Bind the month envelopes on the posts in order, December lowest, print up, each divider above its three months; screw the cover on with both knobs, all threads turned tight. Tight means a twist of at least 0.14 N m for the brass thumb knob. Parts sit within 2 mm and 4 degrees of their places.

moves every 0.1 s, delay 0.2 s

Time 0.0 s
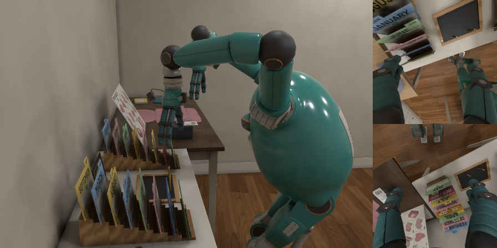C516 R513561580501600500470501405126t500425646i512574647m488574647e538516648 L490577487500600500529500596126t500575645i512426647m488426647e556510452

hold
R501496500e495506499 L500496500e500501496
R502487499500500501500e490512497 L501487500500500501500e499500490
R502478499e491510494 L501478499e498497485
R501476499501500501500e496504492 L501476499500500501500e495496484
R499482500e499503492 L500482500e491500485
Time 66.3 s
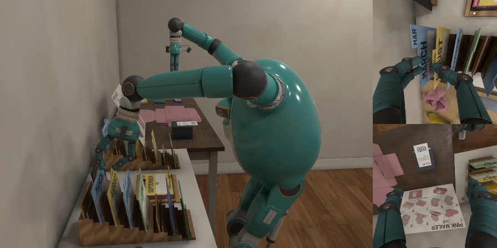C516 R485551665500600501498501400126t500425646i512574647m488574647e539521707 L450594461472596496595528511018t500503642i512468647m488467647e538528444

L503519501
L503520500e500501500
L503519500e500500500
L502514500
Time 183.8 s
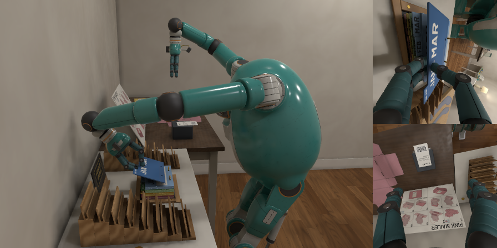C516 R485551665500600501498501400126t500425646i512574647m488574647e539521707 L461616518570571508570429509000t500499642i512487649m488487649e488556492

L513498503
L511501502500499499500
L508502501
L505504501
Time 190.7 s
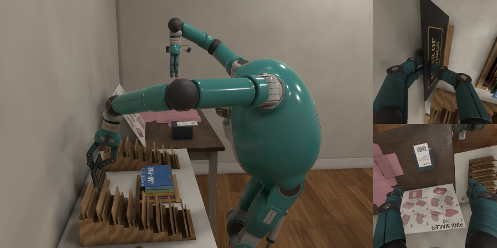C516 R485551665500600501498501400126t500425646i512574647m488574647e539521707 L423618514471596496595529511003t500498639i512476648m488477649e498542472

Lt500499499i500514497m500516496
Li500514497m500516495
L501501500t500496499i500514496m500517494
Lt500494498
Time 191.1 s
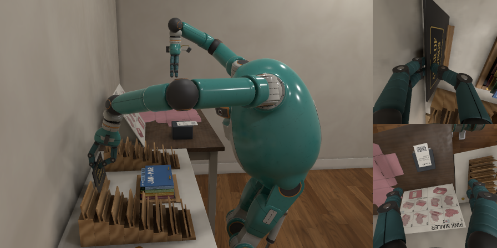C516 R485551665500600501498501400126t500425646i512574647m488574647e539521707 L423617514471596496595529511000t500500640i512485648m488486649e498542472

Lt500491497
Lt500488496
L500500500
L499491499
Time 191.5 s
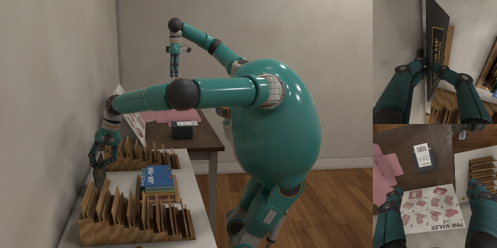C516 R485551665500600501498501400126t500425646i512574647m488574647e539521707 L423617514471596496595530511000t500501641i512487649m488488649e498542472

L497480499500500499500
L497469499501500496500
L500466500501500491500
L508477502501500487500
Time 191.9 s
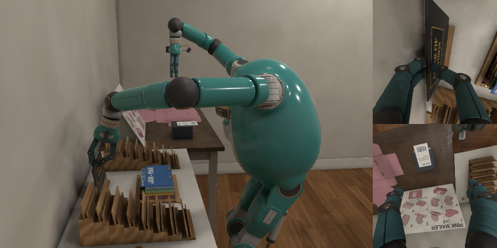C516 R485551665500600501498501400126t500425646i512574647m488574647e539521707 L423613514471596496595529511000t500500642i512486650m488486649e498540472

L517492503502500483500
L521500502502500482500
L521501502502500482500
L522503502502500481500
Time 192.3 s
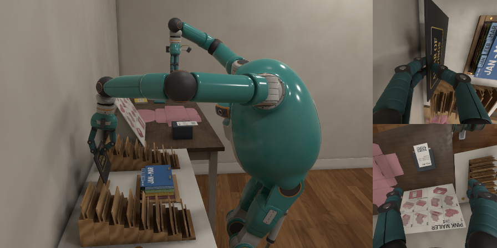C516 R485551665500600501498501400126t500425646i512574647m488574647e539521707 L427604514490599499599510511000t500500642i512486650m488486649e496537476

L521505502502500481500
L521506502502500482500
L521507502501500482500
L521507502501500481500
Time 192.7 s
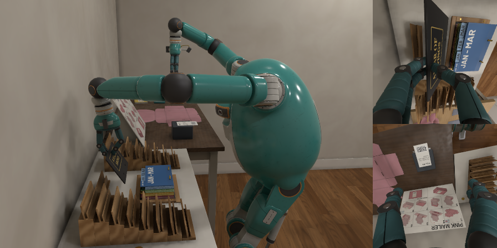C516 R485551665500600501498501400126t500425646i512574647m488574647e539521707 L437605515517598502598483511000t500500642i512486650m488486649e493540481

L521507502502500481500
L520509502502500481500
L520510502502500482500
L520510502502500482500
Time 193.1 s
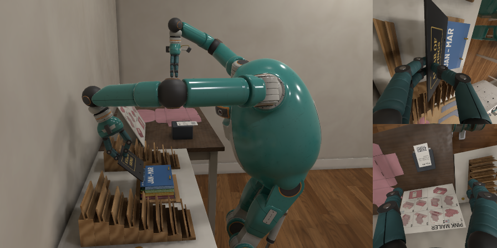C516 R485551665500600501498501400126t500425646i512574647m488574647e539521707 L446607517544590505589456511000t500500642i512486650m488486649e490545486

L519511501502500483500
L518512502501500488500
L516511502500500493500
L510506500500500497500
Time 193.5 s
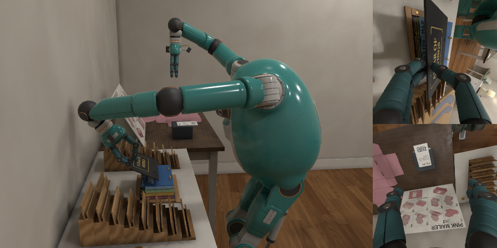C516 R485551665500600501498501400126t500425646i512574647m488574647e539521707 L456611518566575508574434509000t500500642i512486650m488486649e488553493

hold
hold
hold
hold
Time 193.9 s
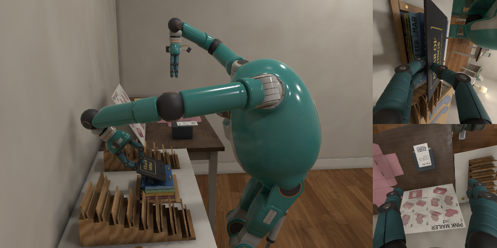C516 R485551665500600501498501400126t500425646i512574647m488574647e539521707 L460614518571570508570429509000t500500642i512486650m488486649e488555491

L501499500501500499500
L501498501501500498500
L502498501501500498500e499497502
L503498501502500498500e500495500
L505499500502500498500
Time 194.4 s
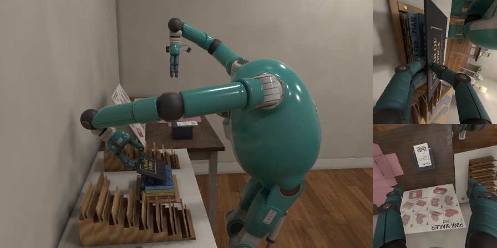C516 R485551665500600501498501400126t500425646i512574647m488574647e539521707 L461614518571569509569428508000t500500642i512486650m488486649e488556492

L508501501
R500500500 L509501502501500499500
L510500502
L509501501500500499500
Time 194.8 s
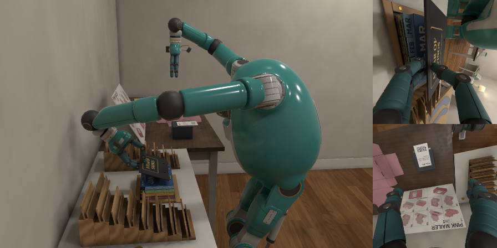C516 R485551665500600501498501400126t500425646i512574647m488574647e539521707 L463614519573567511567426507000t500500642i512486650m488486649e489554490

L507502501
L504504501
L501506501
L500507500
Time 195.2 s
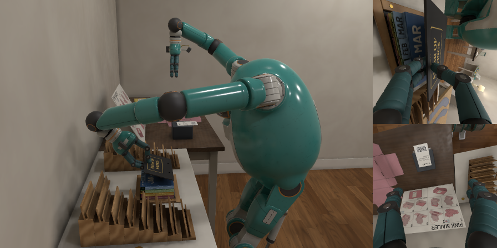C516 R485551665500600501498501400126t500425646i512574647m488574647e539521707 L467614519574567511566425506000t500500642i512486650m488486649e490554486

L499507500
L499506500
L500505500
L500503500
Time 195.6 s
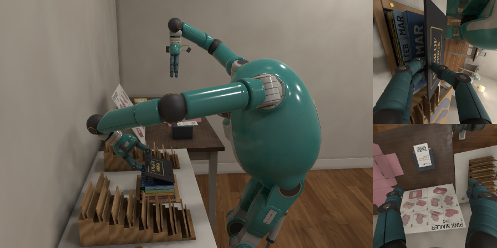C516 R485551665500600501498501400126t500425646i512574647m488574647e539521707 L467617519574566511566425506000t500500642i512486650m488486649e490556487

hold
hold
hold
hold
Lt500504499i500487500m500488500
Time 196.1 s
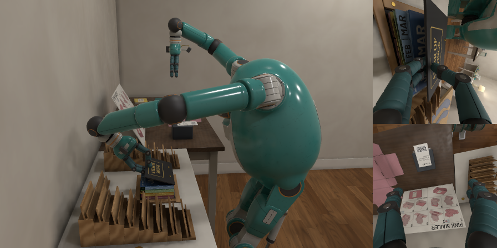C516 R485551665500600501498501400126t500425646i512574647m488574647e539521707 L467618519574566511566425506000t500500642i512486650m488486649e490557487

Lt500507499i500489500m500489500
Lt500510500i500489500m500490499
Lt500504500i500487500m500489499
Lt500498501i500493501m500486500
Lt500495500i500497500m500483500
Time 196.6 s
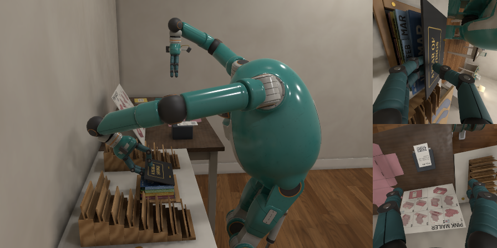C516 R485551665500600501498501400126t500425646i512574647m488574647e539521707 L467618519574566511566425506012t500505641i512476650m488477649e490557487

Li500501500m500486501
Li500503500m500500501
Lt500499500i500504500m500508501
Li500505500m500511501
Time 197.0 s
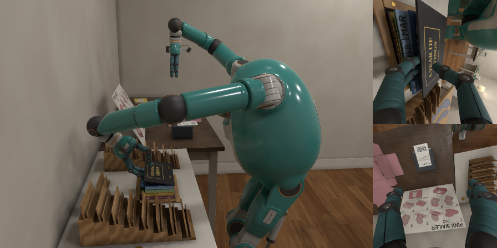C516 R485551665500600501498501400126t500425646i512574647m488574647e539521707 L467618519574566511566425506020t500503642i512469650m488463649e490557487

Li500505500m500511500
L500500500i500503500m500503500
Li500500501m500498500
L499500499t500516504i500511496m500510497
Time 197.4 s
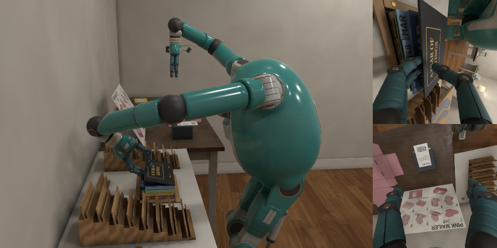C516 R485551665501600501498501400126t500425646i512574647m488574647e539521707 L467618519574566511566425506012t500502642i512473650m488472650e490557487

L491496498500500502500t500524504i500504495m500503497
L484491493500498504500t500526503i500497494m500496497
L487487477499491506500i500491496
L496486459498481506500i500492500m500494499
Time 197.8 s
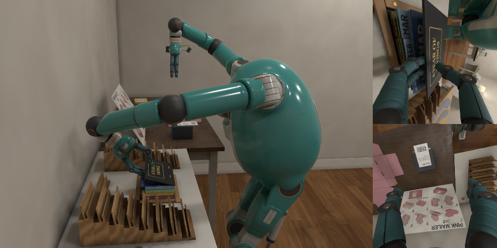C516 R485551665500600501498501400126t500425646i512574647m488574647e539521707 L465618519573567511567426506018t500515645i512479648m488478648e490557488

L502485450497469508500
L505485447495460510500i500498502e547473431
L507486447493456510500e556471436
L507490448492456509500e559474447
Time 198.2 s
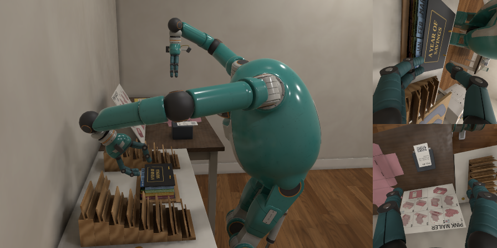C516 R485551665500600501498501400126t500425646i512574647m488574647e539521707 L462612504561575527569434528043t500531646i512470645m488470646e497550473

L506494448490456507500e559476459
L507498447489455505500e554478469
L506498447488455503500
L507500448487456501500
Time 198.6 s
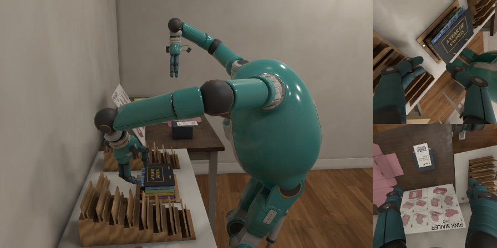C516 R485551665501600501498501400126t500425646i512574647m488574647e539521707 L465608482524586545542449575044t500531646i512470646m488470646e522539449

L505499450487456499500
L505500450488456497500
L505501449488456495500
L504501449489456493500
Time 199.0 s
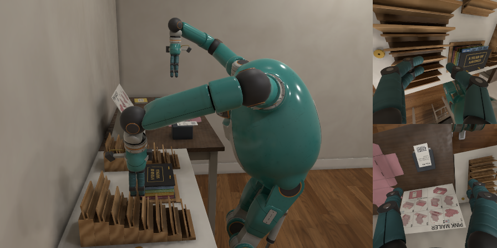C516 R485551665500600501498501400126t500425646i512574647m488574647e539521707 L467608459494594533485466593044t500531646i512470646m488470646e542531442

L503506451490455491500
L503514456492456489500
L501529470494461490500
L500540485496467491500e476514504
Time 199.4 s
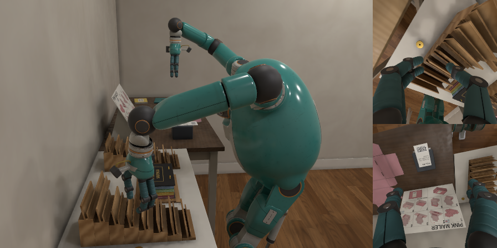C516 R485551665500600501498501400126t500425646i512574647m488574647e539521707 L469609436489599510427485566044t500531646i512470646m488470646e546530441

L500537495497479494500e479511505
L499526500499491498500e488509503
L500514501500497499500
hold
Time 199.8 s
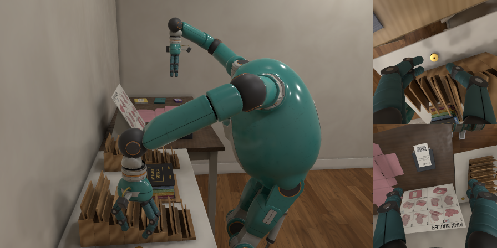C516 R485551665500600501498501400126t500425646i512574647m488574647e539521707 L470623427500600501403499525044t500531646i512470646m488470646e537535443

L500499500
hold
hold
hold
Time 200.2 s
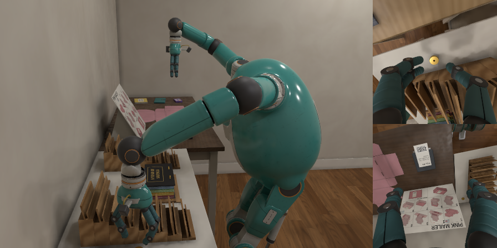C516 R485551665500600501498501400126t500425646i512574647m488574647e539521707 L470627427501600501403500522044t500531646i512470646m488470646e535537443

L500508503
L501515506
L501521507499500500500
L501522505499500501500
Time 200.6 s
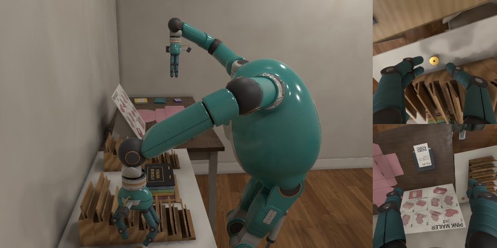C516 R485551665500600501498501400126t500425646i512574647m488574647e539521707 L470629428501600501403500523044t500531646i512470646m488470646e535537443

L501520503
L500515501
L500508500
hold
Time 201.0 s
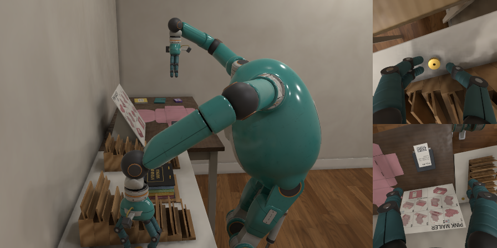C516 R485551665500600501498501400126t500425646i512574647m488574647e539521707 L470638430500600500403500523044t500531646i512470646m488470646e533540443

L500500500
hold
Lt500496500i500504500m500504500
Lt500488500i500512500m500512500
Lt500488500
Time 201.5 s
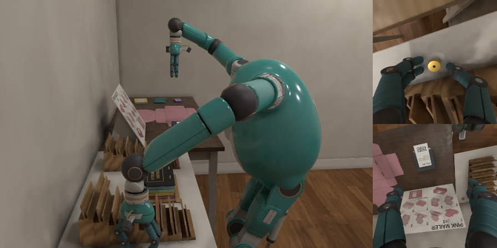C516 R485551665500600501498501400126t500425646i512574647m488574647e539521707 L470639430500600500403500523043t500531646i512470646m488470646e533541443

Lt500495500i500504500m500503500
Lt500495498i500503499m500503499
Lt500491497i500507498m500507498
Lt500487495i500511497m500511497
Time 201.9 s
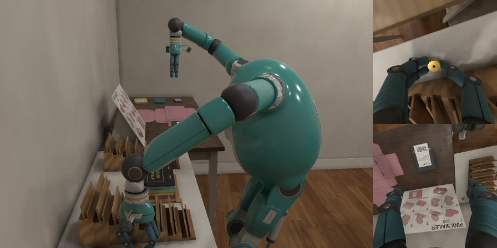C516 R485551665500600501498501400126t500425646i512574647m488574647e539521707 L470639430500600500403500523024t500521646i512479646m488479646e533541443

hold
hold
hold
L500490500
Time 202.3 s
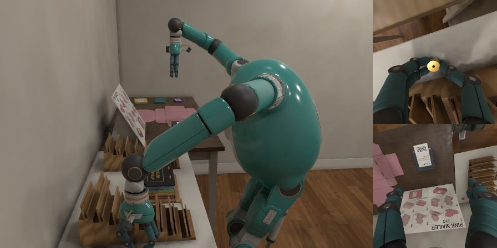C516 R485551665500600501498501400126t500425646i512574647m488574647e539521707 L470639430500600500403500523017t500517644i512482646m488482646e533541443

L500478500500499500500
L500464499500494500500
L501456501500488500500
L501452506500481500500
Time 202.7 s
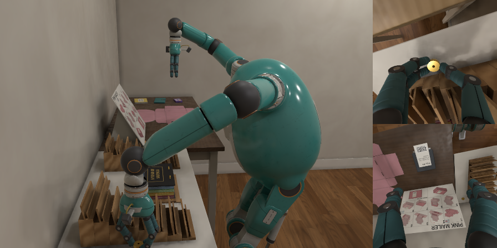C516 R485551665500600501498501400126t500425646i512574647m488574647e539521707 L470633430500600500402500521017t500517644i512482646m488482646e534539443

L503455513500475499500
L505469528500472499500
L507484542500471500500
L507494548500471500500
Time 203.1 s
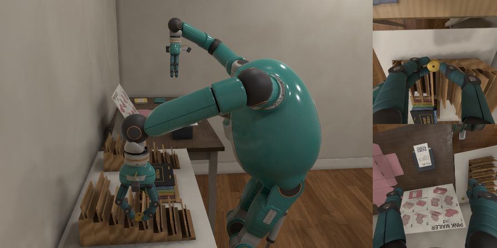C516 R485551665500600501498501400126t500425646i512574647m488574647e539521707 L471613434500600499401500490017t500517644i512482646m488482646e541531442

L507498549501471500500
L507501550501471499500
L508501551501471499500
L508500551501471500500e489497505
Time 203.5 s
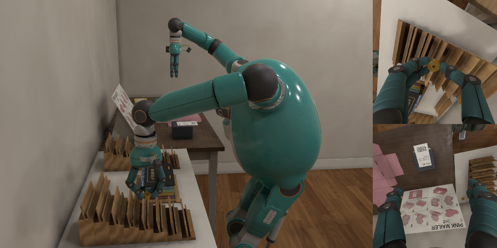C516 R485551665501600501498501400126t500425646i512574647m488574647e539521707 L474611455499600499414499449017t500517644i512482646m488482646e544529442

L508500550501471500500
L508500550501471500500
L508501550501470500500
L507504550501470500500
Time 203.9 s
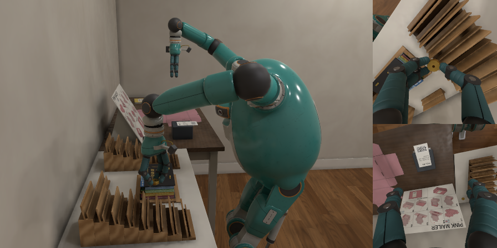C516 R485551665500600501498501400126t500425646i512574647m488574647e539521707 L477611478500600499443499418017t500517644i512482646m488482646e540528443

L507507549501471499500
L507512547501474499500
L507515543501479500500
L505514533501487500500
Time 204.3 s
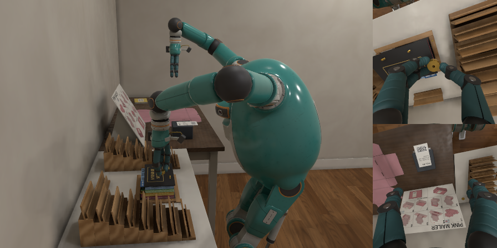C516 R485551665500600501498501400126t500425646i512574647m488574647e539521707 L480613499500600499483499402017t500517644i512482646m488482646e529530447

L503510523500493500500e482503511
L502505512
hold
hold
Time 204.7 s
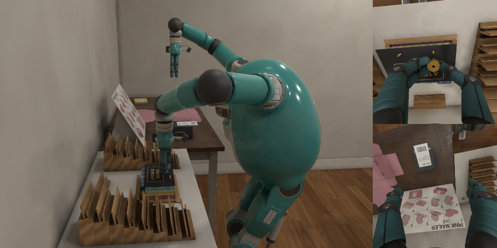C516 R485551665500600501498501400126t500425646i512574647m488574647e539521707 L482618513500600499500499400017t500517644i512482646m488482646e518534453

hold
hold
hold
L505501499501500500500
L511502498
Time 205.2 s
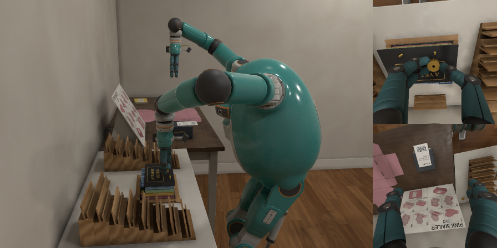C516 R485551665500600501498501400126t500425646i512574647m488574647e539521707 L482619513500600499500499400017t500517644i512482646m488482646e518533453

L511503498
L508503498
L504504499
L501505500
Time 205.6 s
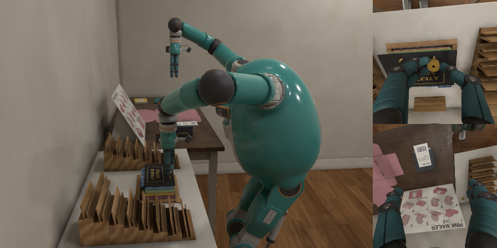C516 R485551665500600501498501400126t500425646i512574647m488574647e539521707 L485619512500600500500500400017t500517644i512482646m488482646e520534452

L501506500
L500506500
L500505500
L500505500
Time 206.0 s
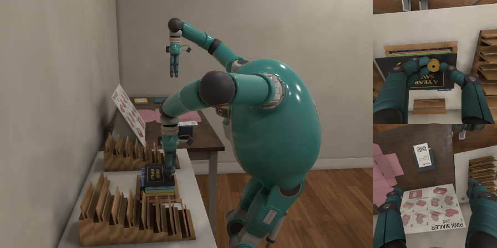C516 R485551665500600501498501400126t500425646i512574647m488574647e539521707 L486622512500600500500500400017t500517644i512482646m488482646e520534451

L500503500
hold
hold
L500502499500508500500
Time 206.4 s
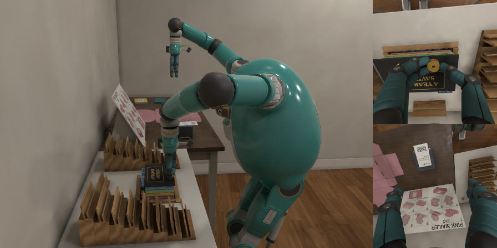C516 R485551665500600501498501400126t500425646i512574647m488574647e539521707 L486623512500600500500500400017t500517644i512482646m488482646e519535452

L500503499500518500500
L499503500500533500500
L499502500499546500500e497499502
L499502500499552501500
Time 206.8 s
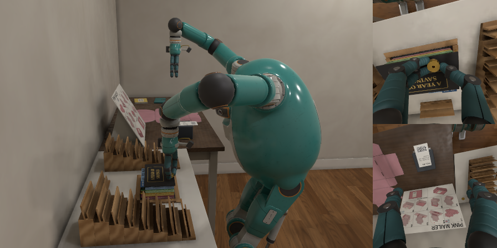C516 R485551665500600501498501400126t500425646i512574647m488574647e539521707 L486623512500600501481501402017t500517644i512482646m488482646e520535452

L499502500500553501500
L499502500500553500500
L499502500499553500500e498498501
L500502500499553501500
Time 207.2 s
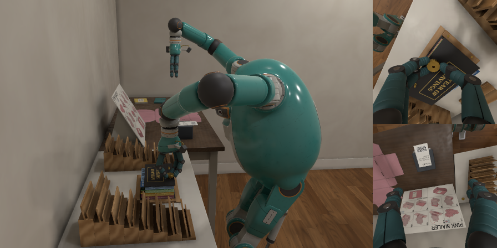C516 R485551665500600501498501400126t500425646i512574647m488574647e539521707 L486623512500600501418500442017t500517644i512482646m488482646e519535452

L500502500499553501500
L500502500499553501500e498499502
L500502500499553501500
L500502500500553500500
